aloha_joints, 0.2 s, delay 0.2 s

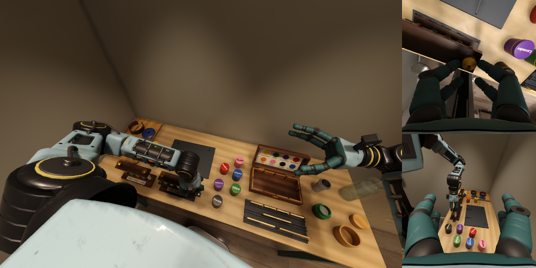R joints 33 38 -23 89 129 -89 9, 446 -113 410, -26 96 -12, 95 28 15, 112, tips 19 -66 131, 19 66 131, -19 66 131, -19 -66 131. L joints 41 57 -85 132 46 -81 -160, 277 168 126, 0 0 -100, 55 -83 0, 28, tips 19 22 131, 19 -22 131, -19 -19 130, -19 19 130. Torso joints 912. Base. Camera 121 36 747, 56 30 -78, 47 -88 0
[0.724, 0.999, -1.480, 2.297, 0.808, -1.417, -2.787, 0.25, 0.019, 0.022, 0.131, 0.019, -0.022, 0.131, -0.019, -0.019, 0.130, -0.019, 0.019, 0.130, 0.573, 0.666, -0.398, 1.558, 2.243, -1.557, 0.149, 1.00, 0.019, -0.066, 0.131, 0.019, 0.066, 0.131, -0.019, 0.066, 0.131, -0.019, -0.066, 0.131, 0.912, 0.000, 0.000, 0.000]

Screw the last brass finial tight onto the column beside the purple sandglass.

[0.610, 0.938, -1.321, 2.247, 0.807, -1.487, -1.956, 0.26, 0.019, 0.023, 0.131, 0.019, -0.022, 0.131, -0.019, -0.022, 0.131, -0.019, 0.023, 0.131, 0.573, 0.666, -0.398, 1.558, 2.243, -1.557, 0.149, 1.00, 0.019, -0.066, 0.131, 0.019, 0.066, 0.131, -0.019, 0.066, 0.131, -0.019, -0.066, 0.131, 0.912, 0.000, 0.000, 0.000]
